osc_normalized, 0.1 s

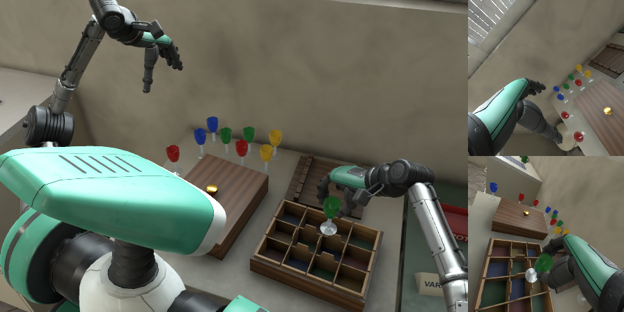R 522 -187 184, -6 18 -98, 40 90 14, 32, tips 15 22 124, 24 69 125, 6 69 125, -10 43 56, -22 42 51. L 517 264 395, 0 1 -100, -100 0 0, 96, tips 15 12 123, 21 -106 124, 4 -106 125, -13 -107 122, -28 -104 102. Base. Camera -97 -338 880, 62 41 -66, 53 -85 -4

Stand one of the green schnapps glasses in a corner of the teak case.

[0.081, -0.118, 0.001, 0.007, 0.005, -0.096, 0.66, 0.005, 0.006, 0.000, 0.000, 0.000, 0.000, 0.000, 0.000, 0.000, 0.000, 0.000, 0.000, 0.000, 0.000, 0.000, 0.000, 0.000, 0.000, 0.000, 0.000, 0.000, -1.00, 0.000, 0.000, 0.000, 0.000, 0.000, 0.000, 0.000, 0.000, 0.000, 0.000, 0.000, 0.000, 0.000, 0.000, 0.000, 0.000, 0.000, 0.000]
